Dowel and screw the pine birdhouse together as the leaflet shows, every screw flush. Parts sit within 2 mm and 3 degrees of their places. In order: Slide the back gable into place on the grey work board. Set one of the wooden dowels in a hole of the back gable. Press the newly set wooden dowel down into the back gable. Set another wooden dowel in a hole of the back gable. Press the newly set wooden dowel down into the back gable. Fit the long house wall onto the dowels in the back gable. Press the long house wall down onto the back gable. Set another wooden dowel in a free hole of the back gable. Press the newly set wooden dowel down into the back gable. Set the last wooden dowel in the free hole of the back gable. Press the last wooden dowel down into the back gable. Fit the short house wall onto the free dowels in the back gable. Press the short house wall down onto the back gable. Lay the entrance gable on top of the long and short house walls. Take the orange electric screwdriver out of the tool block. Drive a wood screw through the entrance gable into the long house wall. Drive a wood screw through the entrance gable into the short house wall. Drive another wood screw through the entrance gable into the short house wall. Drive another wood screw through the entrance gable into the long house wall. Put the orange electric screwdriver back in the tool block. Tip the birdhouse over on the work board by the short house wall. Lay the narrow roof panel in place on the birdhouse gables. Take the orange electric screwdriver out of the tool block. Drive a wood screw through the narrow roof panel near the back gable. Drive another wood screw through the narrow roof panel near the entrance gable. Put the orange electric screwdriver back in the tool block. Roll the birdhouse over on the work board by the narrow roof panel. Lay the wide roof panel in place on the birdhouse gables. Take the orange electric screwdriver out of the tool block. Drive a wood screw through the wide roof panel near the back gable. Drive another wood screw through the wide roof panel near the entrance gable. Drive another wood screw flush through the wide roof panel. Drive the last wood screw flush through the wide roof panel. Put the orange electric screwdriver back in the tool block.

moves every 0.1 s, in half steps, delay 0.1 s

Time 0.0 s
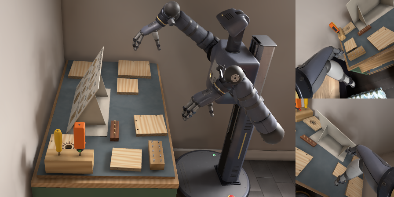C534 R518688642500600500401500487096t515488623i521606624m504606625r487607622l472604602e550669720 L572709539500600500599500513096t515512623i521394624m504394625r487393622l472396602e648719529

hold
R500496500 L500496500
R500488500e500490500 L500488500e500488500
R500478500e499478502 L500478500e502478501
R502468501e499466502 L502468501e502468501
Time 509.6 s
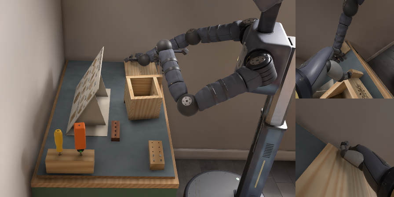C534 R508771749495591542489458590000t554589571i521593626m504593626r488594621l471589609e584700714 L541716646501599515497515401046t516484624i521423625m504423625r487422622l472420609e562705548

R507502429i499497500l501500500e494498488
R508500427i499496500r500498501l502500500e491498486
R508500427i499494500r500497501e491500481
R510500428i500494500r500496501l502498501
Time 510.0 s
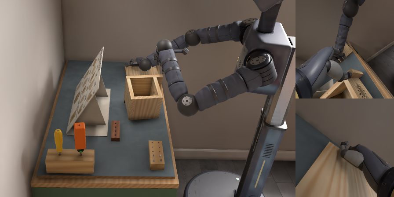C534 R509772735494591542489458590000t554589571i521594625m504594626r488595621l471590609e583700712 L541716646501599515497515401046t516484624i521423625m504423625r487422622l472420609e562705548

R509500430r500496501l501499500
R508500434i501497501l499499500
R505490459i501501501r499498500l498499500
R502480484i501504501r499499499l496504499
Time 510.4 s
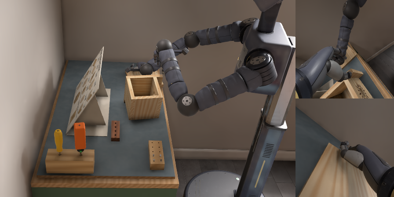C534 R511771720494591542489457590000t554589571i521590625m504594626r488593623l473587610e581701707 L541716646501599515497515401046t516484624i521423625m504423625r487422622l472420609e562705548

R500466503i500505500r499501497l496507498
R501460506i500502500r500503498l498504499
R501470506r501503500
Rl501498500
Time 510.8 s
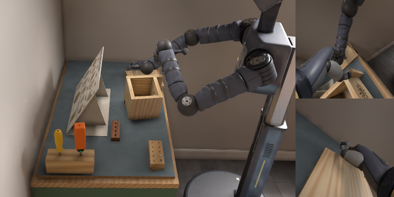C534 R511765718495591542489458590000t554589571i522594626m504594626r487593620l469591609e581698710 L541716646501599515497515401046t516484624i521423625m504423625r487422622l472420609e562705548

hold
hold
Rr500499500 Lt500501500i500498500
Lt500507501i499491501m500509497r500506498l500502500
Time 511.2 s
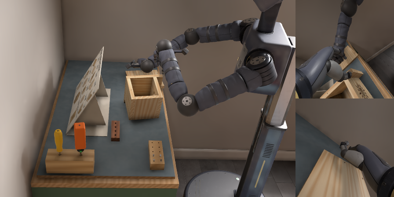C534 R511764718495591542489458590000t554589571i522594626m504594626r488594621l470589609e581698711 L541716646501599515497515401046t516484624i521423625m504423625r487422622l472420609e562705548

Lt500517501i497481501m501525480r501523488l503516498
Lt500524500i495476499m501532461r502535468l506537482
Lt499522498i495481497m501523456r502530454l506538463
Li498490497m501510473r502516461l505524455
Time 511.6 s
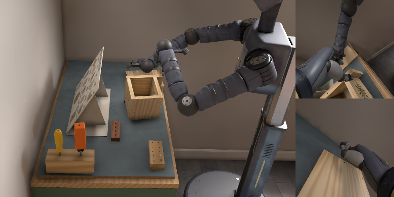C534 R512764718495591542489458590000t554589571i522594626m504594626r488594621l470589609e581698711 L541716646501599515497515401058t515499625i518404627m505447606r488445609l474438606e562705548

Li499497499l502507470
Lm501500495l500500486
Li499497499m500500496r500500498
Lr500500498l500499497
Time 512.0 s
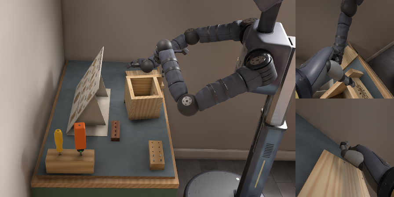C534 R512764718495591542489458590000t553589571i522594626m504594626r488594621l470589609e581698711 L541716646501599515497515401071t515512623i516396624m506457578r490460570l479462562e562705548

Lt501500500r500500498
R500498503498490499500e503488517 L498500506501490498500r500500498
R501498506495480496500 L493500513500478497500r500500498
R502496511492468494500i499500499 L490500520500466497500
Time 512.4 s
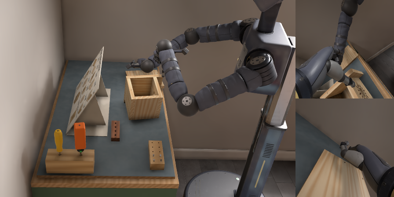C534 R511764718494591542486458590000t554589571i522594626m504594626r488594621l470589609e581697712 L540716647501599515500515401071t515512623i515394624m506457575r490460568l479461560e562705548

R502496514490460493500 L488498526501456496500
R503494517489454492500 L488500531500450493500r500499499
R504494515487452491500 L485500531500448493500
R504494515487452491500e545466564 L483498530501448496500
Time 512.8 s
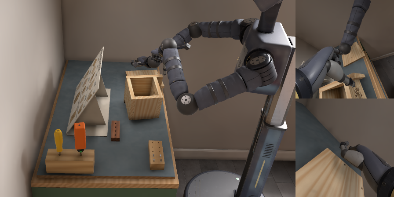C534 R511763721488594532458466584000t554589571i521594625m504594626r488594621l470589609e588692725 L538716652500599515531514406071t515512623i515394624m506457575r490460567l479461560e562705552

R502494514487450491500e544462559 L484500528501446496500
R501492516487450491500 L486500529500446493500
R503494517487452491500 L485498531500448493500
R501494516487452491500 L484498533502448494500
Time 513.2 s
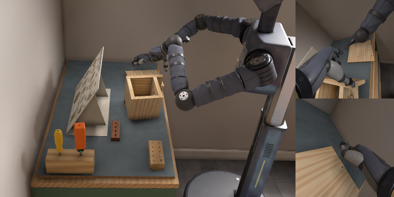C534 R512762724486597518427477565000t554589571i521594625m504594626r488594621l470589609e598685739 L534716659499599515567512426071t515512623i515394624m506457575r490460566l479461560e561706561

R501494516487450491500 L485500531501446496500
R501494516487450491500 L484502528499446494500
R499494514487452491500e520468517 L484504528500448493500
R499496512489458492500e507466507 L486514527499454494500
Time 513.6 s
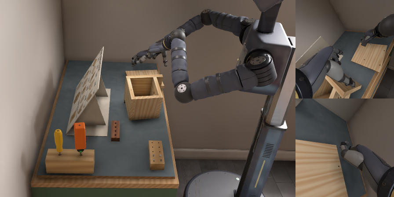C534 R512761726489599504407489534000t553589571i521594625m504594626r488594621l470589609e607680746 L531716666498599515591508459071t515512623i515394624m506457575r490460566l479461560e561706575

R497496510491464496500e497470500 L489522522501462496500e504488542
R500496510492468494500e496480499 L492526519501466496500e498482533
R499494509494470495500e500496500 L491538516500468497500e497482528
R497496508494472495500e504518501 L491554516500472497500e499486522
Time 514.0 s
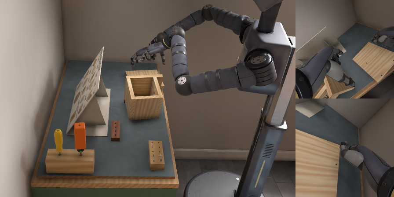C534 R513760729495600494400495507000t554589571i521594625m504594626r488594621l470589609e607674747 L528720671498599514599504490071t515512623i515394624m506457575r490460566l479461560e562703586

R500498507494472495500e509534501 L491562516500474497500e500486520
R503498507494472495500 L492576514501478498500e501490516
R503498507494474495500 L495596511501482498500e501492513
R500498503495482496500 L495602506500486497500e502492514
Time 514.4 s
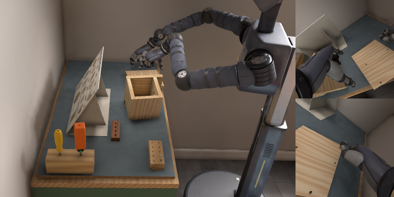C534 R512759731500599489401499486000t554589571i521594625m504594626r488594621l470589609e608679747 L526734674496599514600502510071t515512623i515394624m506457575r490460566l479461560e562700590

L496596505501488498500e510506517
L498580503501490498500e515520516
L500560503501492498500e517524515
L500534503
